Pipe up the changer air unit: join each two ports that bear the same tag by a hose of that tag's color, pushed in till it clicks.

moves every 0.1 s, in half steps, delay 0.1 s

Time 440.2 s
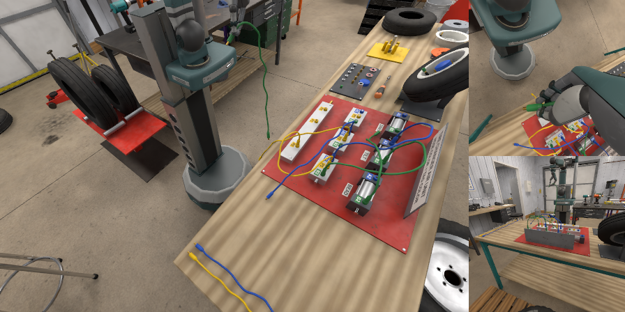C551 R497563423485581443517559579000t514541623i526558627m508548624e439503490

R561508589506438508500
R558506586506440505500
R558508586505440504500
R559510585503442503500
R559522582500450497500
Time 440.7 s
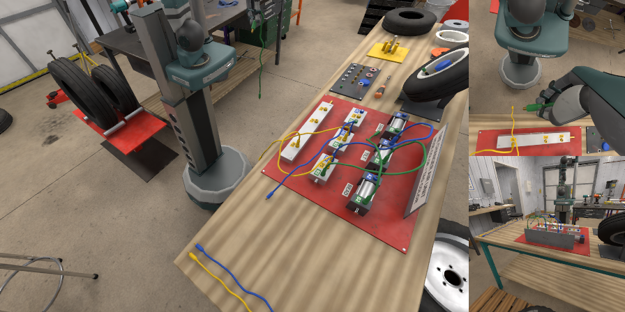C551 R515565448510584446468554578000t514541623i526558627m508548624e439502485

R558536576498460490500
R555554568497474482500
R553570561498488472500
R550584556499502465500
R543584548500508466500
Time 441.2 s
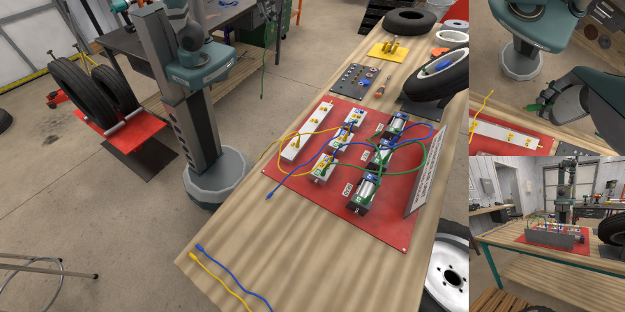C551 R531576469534580451453559565000t514541623i526558627m507548624e442502482

R528554532501506477500
R511520518
hold
hold
hold
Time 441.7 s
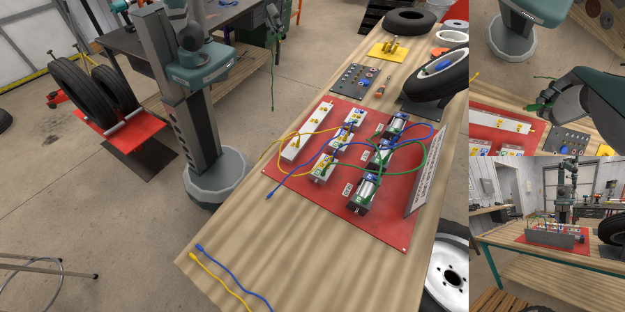C551 R537587475545574450465566567000t514541623i526558627m507548624e442502481

R500502503500500500500
hold
R500502503
hold
hold
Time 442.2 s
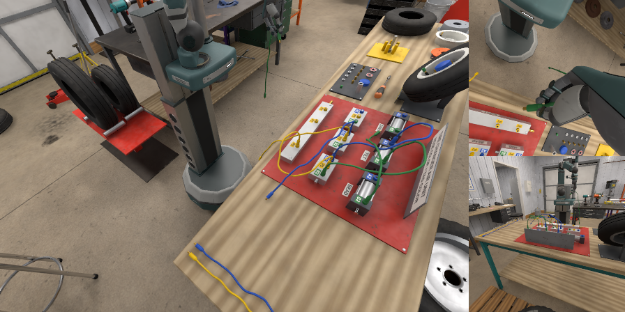C551 R537587476545574450465566567000t514541623i526558627m507548624e442502481

hold
hold
hold
hold
R520536520503508487500
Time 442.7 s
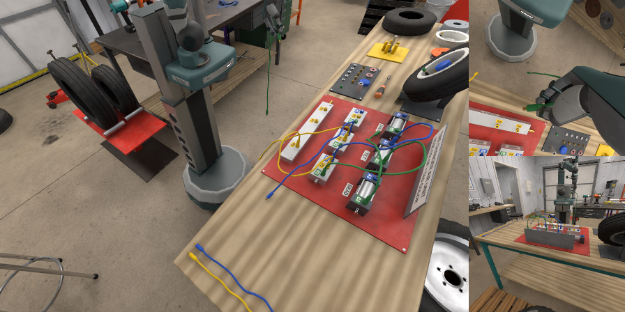C551 R537587476545574450465566567000t514541623i526558627m507548624e443502481

R543574536508516475500
R564588536512526471500
R574582524515536470500
R583568505519546472500
R587550488521552473500
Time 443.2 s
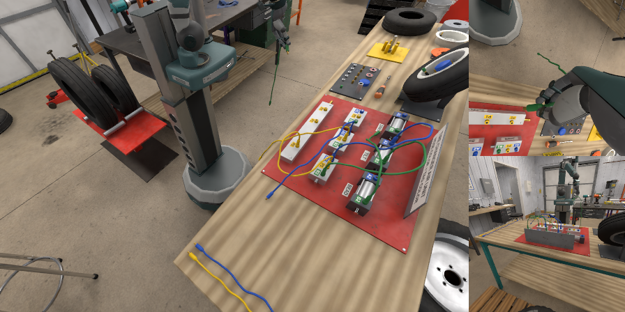C551 R549603481548569447491565576000t514541623i526558627m507548624e454502482

R591532467524556475500
R590518450524558478500
R590506438525558480500
R590500432525558480500
R591500425525558480500
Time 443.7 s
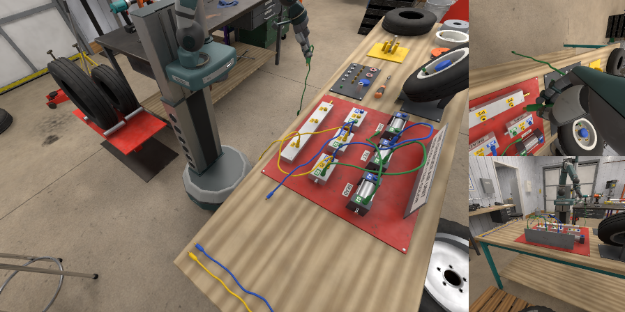C551 R572612471533573440542546578000t514541623i526558627m507548624e475506481

R590504422525556480500
R588512422527552478500
R586520424525550477500
R581532424525548477500
R577544426525544477500
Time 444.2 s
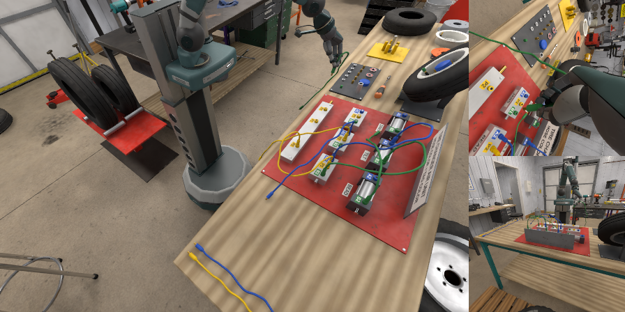C551 R594615452517582446581519555000t514541623i526558627m507548624e492514474

R571560429522538477500
R563570433520534477500
R558578439520532477500
R552580442518528479500
R543580453513522482500
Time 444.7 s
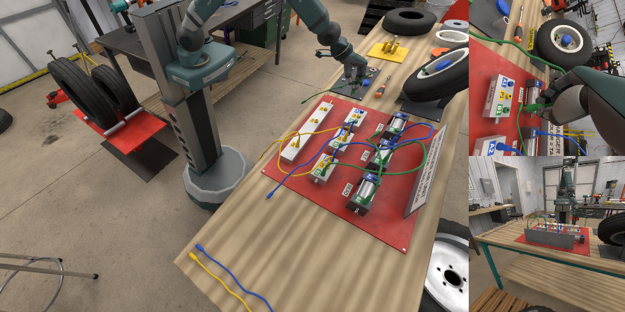C551 R612631435516589457597494525000t514541623i526558627m507548624e509529465

R533576465509516487500
R521566479505508491500
R512556486501504496500
R507542492
R503528497
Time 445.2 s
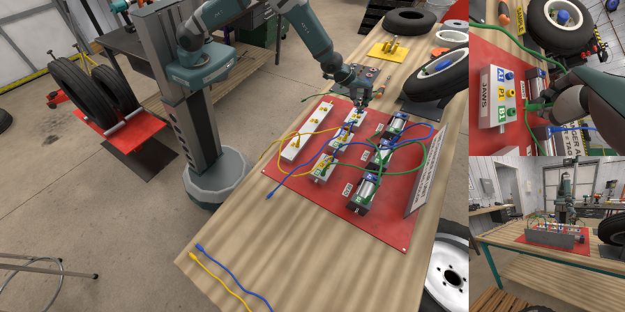C551 R620649427520590462598484512000t514541623i526558627m507547624e520545459

R501512498
R500504500
hold
hold
hold
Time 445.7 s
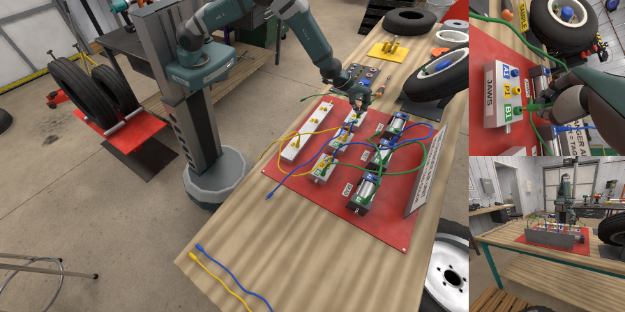C551 R620653427520590462598483512000t514541623i526558627m507547623e521548459

hold
R498498499
R498496496
hold
hold
hold
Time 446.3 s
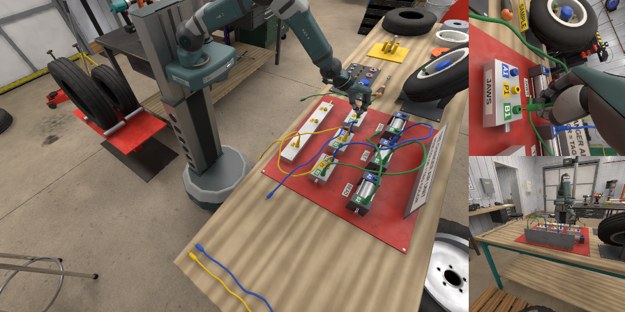C551 R620653426520590462598483512000t514541623i526558627m507547623e521548459

hold
R500500500
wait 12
R502504501497496500500
R500508503492492501500
R500508503492494501500
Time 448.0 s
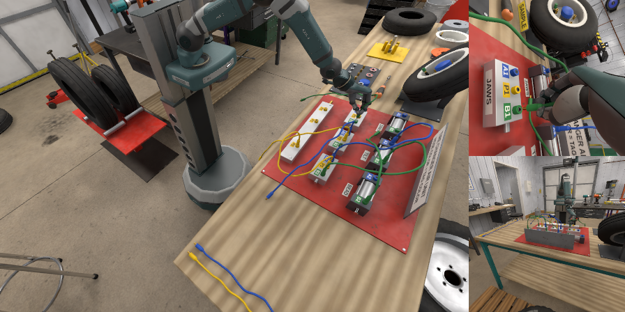C551 R620653426520590461598483513000t515541624i526558627m507547623e521548459

R502506501494496500500
R500506500
R500506500
R500508500
R500510500
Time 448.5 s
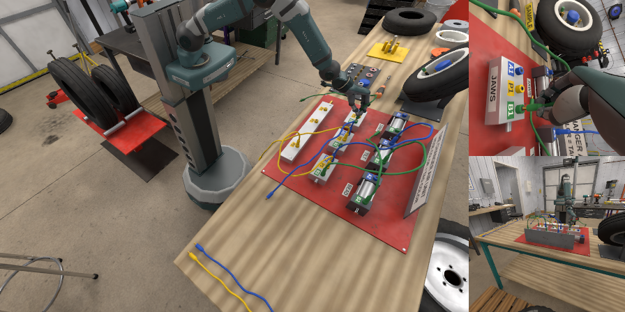C551 R621655427521588458597485517000t515541624i526558627m507547623e522550459

hold
hold
R500500500
hold
hold
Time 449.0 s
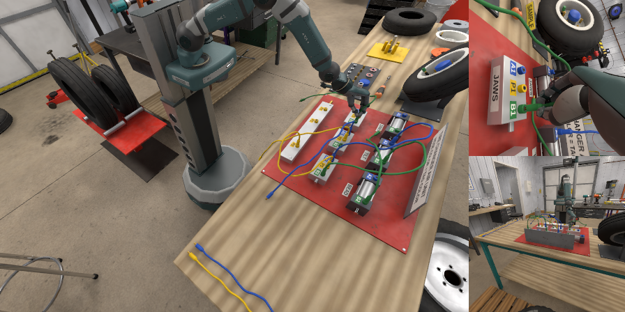C551 R621657427521588458597484517000t515541624i526558627m507547623e522551459

R500504500
R500508500
hold
hold
hold
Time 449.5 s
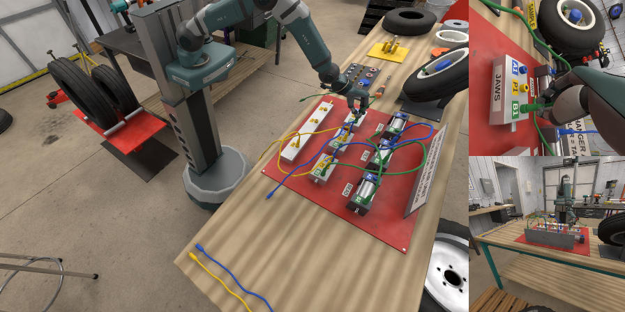C551 R621658427521588458597485517000t515541624i526558627m507547623e523551459

Rt503524490
Rt503517493i496487495m498496497
Rt501503498i498496497m499506500
Rt501493501i499501499m500512502
Rt501491501i499502499m500514502
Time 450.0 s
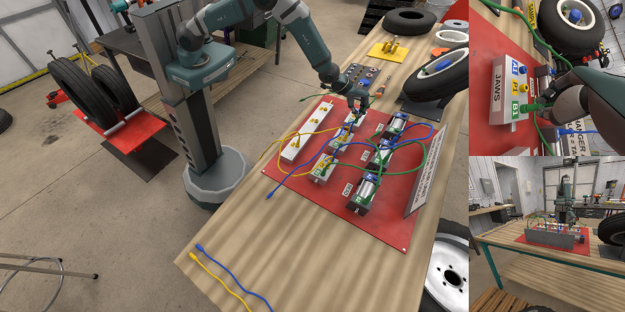C551 R621658427521588458597485517000t514541623i526559626m506548623e523551459

Rt501491501i498501499m500513502
Rt500496501i498500499m500509502
Ri498500499m500506501
R498500499499498502500t500501500m500503501
R499500502490492499500i499499500
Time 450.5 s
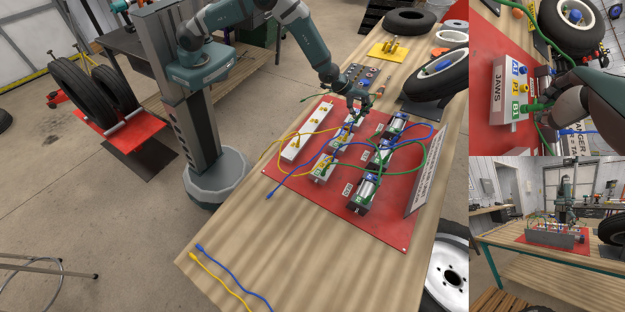C551 R621658427521588458597484517016t515532625i524562625m506564626e523551459

R500500503480484499500i499498500m500499500
R498504506467476498500
R499506507459470499500i500498500m500498500
R499506507457470500500m500497500
R498506506460474500500
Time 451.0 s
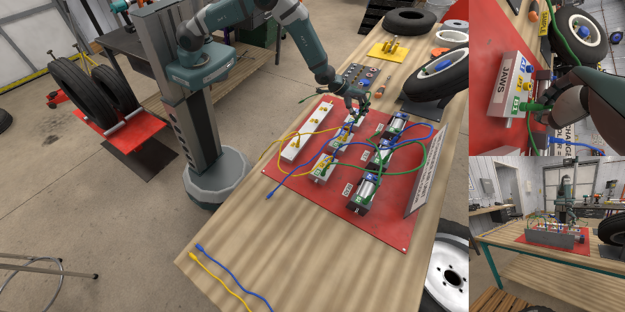C551 R621658427530577444593490536014t515533624i523561625m506564626e523552460

R499506504469480500500i501499500m500498499
R499504502480488499500t500504500i501500500m500494499
R500502500490494499500
Rt500505500i500501500
Rt500499500m500496500
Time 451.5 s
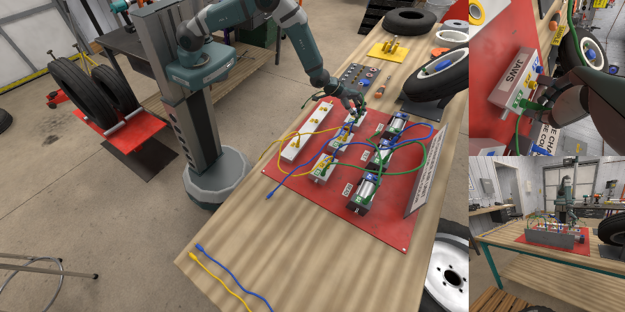C551 R621658428540562432586500551008t515535624i524560625m506557625e524553461

Rt500499500m500496500
Rm500495500
Rt500502500m500500499
Rt501508498i500497499m500499499
Rt501510497i500496499m500498498
